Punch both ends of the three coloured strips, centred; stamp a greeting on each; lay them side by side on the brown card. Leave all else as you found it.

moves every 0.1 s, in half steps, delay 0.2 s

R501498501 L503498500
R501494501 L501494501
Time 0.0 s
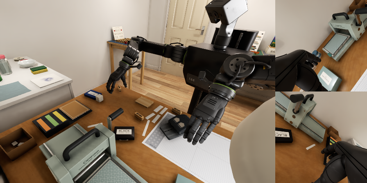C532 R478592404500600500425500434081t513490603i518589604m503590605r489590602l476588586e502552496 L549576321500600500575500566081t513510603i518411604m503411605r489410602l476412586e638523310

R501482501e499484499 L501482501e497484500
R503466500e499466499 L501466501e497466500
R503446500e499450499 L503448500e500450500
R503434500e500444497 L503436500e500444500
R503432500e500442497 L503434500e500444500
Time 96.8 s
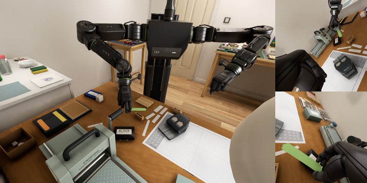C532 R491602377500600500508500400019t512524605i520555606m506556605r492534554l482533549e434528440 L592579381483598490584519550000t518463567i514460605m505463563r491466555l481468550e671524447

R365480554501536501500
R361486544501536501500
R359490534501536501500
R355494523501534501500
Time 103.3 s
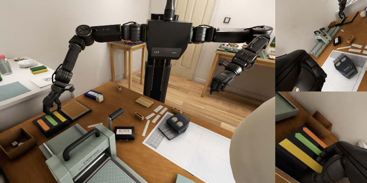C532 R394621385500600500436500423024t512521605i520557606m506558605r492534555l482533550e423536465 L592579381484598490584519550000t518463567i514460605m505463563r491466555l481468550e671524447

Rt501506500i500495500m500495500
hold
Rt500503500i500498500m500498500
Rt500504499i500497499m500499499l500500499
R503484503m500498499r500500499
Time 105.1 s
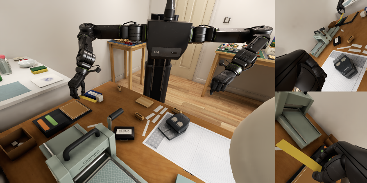C532 R432598393499600500457499410018t512523605i520553605m506555605r492534554l482533549e421534484 L592580381484598490584519550000t518463567i514460605m505463563r491466555l481468550e671524447

R641488487500466497500
R639488480499464499500
R636490472499464499500e515490400
R637490465500464500500e522484388
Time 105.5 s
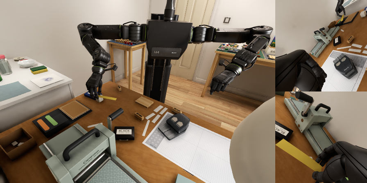C532 R456596392499600500475500403018t512523605i520553605m506555605r492534554l482533549e421533476 L592580381484598490584519550000t518463567i514460605m505463563r491466555l481468550e671524447

R634490456501464499500e532480381
R629490449501464499500e545484382
R624490443501462499500e551486384
R621490434499462499500e561486388
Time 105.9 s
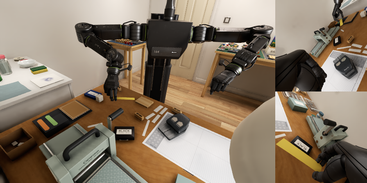C532 R479595386499600500495500400018t512523605i520553605m506555605r492534554l482533549e425531458 L592580381484598490584519550000t518463567i514460605m505463563r491466555l481468550e671523447

R620492430499462499500e568484392
R616492425499462499500
R615492423499462499500
R613492422499462499500
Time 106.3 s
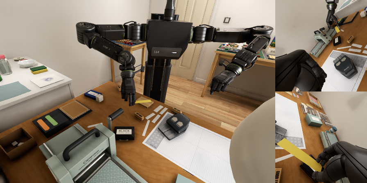C532 R499594375500600501517501401018t512523605i520553605m506555605r492534554l482533549e434529439 L592580381484598490584519550000t518463567i514460605m505463563r491466555l481468550e671524447

R605492428499466499500
R589492437499472499500e577496438
R563494457499480499500e556498459
R533496476e534496477
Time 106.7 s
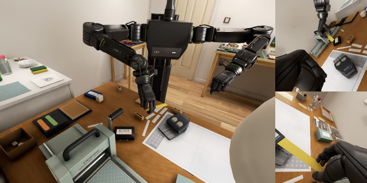C532 R519592362500600501538501408018t512523605i520553605m506555605r492534554l482533549e449527423 L592580381484598490584519550000t518463567i514460605m505463563r491466555l481468550e671524447

hold
hold
hold
hold
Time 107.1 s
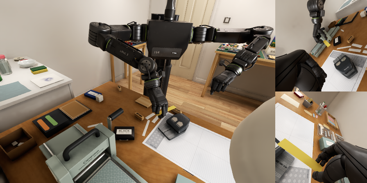C532 R527592356500600501546501411018t512523605i520553605m506555605r492534554l482533549e456527418 L593580381483598490584519550000t518463567i514460605m505463563r491466555l481468550e671524447

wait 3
R497498503
hold
R497500503
hold
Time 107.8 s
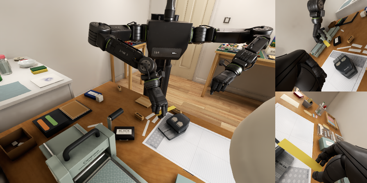C532 R527592356500600500546500411018t512523605i520553605m506555605r492534554l482533549e456527418 L592580381483598490584519550000t518463567i514460605m505463563r491466555l481468550e671524447

hold
R500524494499500501500
R499550486
R499584477497500503500
R499602472496502504500
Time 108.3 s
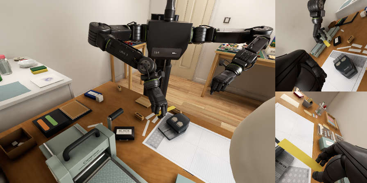C532 R527593356500600500546500411018t512523605i520553605m506555605r492534554l482533549e456527418 L592580381483598490584519550000t518463567i514460605m505463563r491466555l481468550e671524447

R500612470e543562479
R500608470496502504500
R500590479497502503500
R502570489
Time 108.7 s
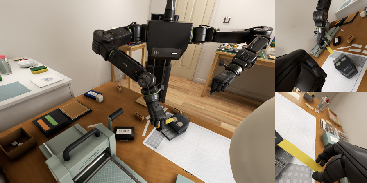C532 R527608351498600499546500411018t512523605i520553605m506555605r492534554l482533549e461536415 L592580381484598490584519550000t518463567i514460605m505463563r491466555l481468550e671524447

R503552497
R501542501
R502526504
R500514503
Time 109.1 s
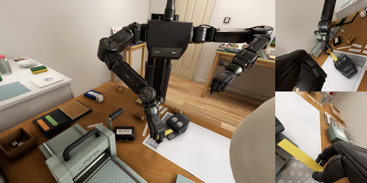C532 R527622348496600499545500411018t512523605i520553605m506555605r492534554l482533549e466544413 L593580381483598490584519550000t518463567i514460605m505463563r491466555l481468550e671524447

hold
hold
hold
R505498507499502501500 L476510500
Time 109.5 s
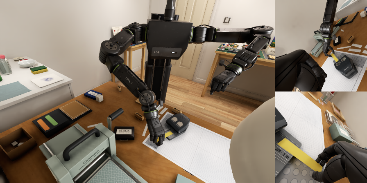C532 R527626348497600498545500411018t512523605i520553605m506555605r492534554l482533549e467546413 L593580381483598490584519550000t518463567i514460605m505463563r491466555l481468550e671524447

R511496512 L450522496
R518498516 L422538491
R521498519 L406548488
R524500519501502499500 L402562487e430500410
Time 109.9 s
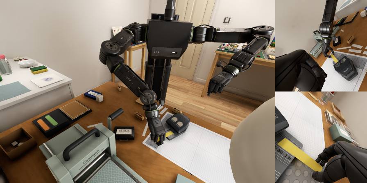C532 R528625349496600498544500410018t512523605i520553605m506555605r492534554l482533549e468547413 L588582380484598490584519550000t518463567i514460605m505463563r491466555l481468550e669523444

R528500520501502496500 L407576489
R528500520503500494500 L427592494
R525500517503500494500 L449602497
R522500514 L470596500
